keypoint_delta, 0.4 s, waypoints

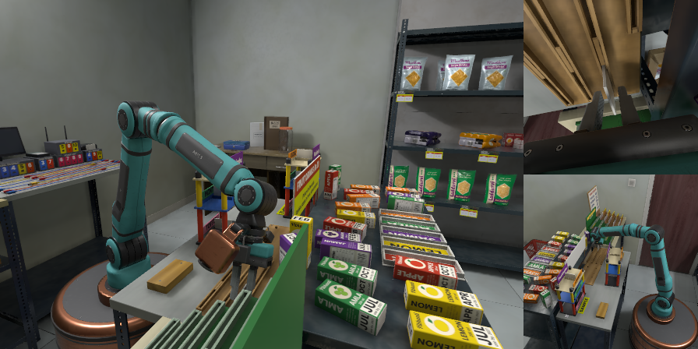R -42 418 557, -14 92 -37, 94 0 -34, 23. Base. Camera 458, 0 24 97, 100 -1 0

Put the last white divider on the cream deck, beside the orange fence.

R500499500521501493478501508 B500500500
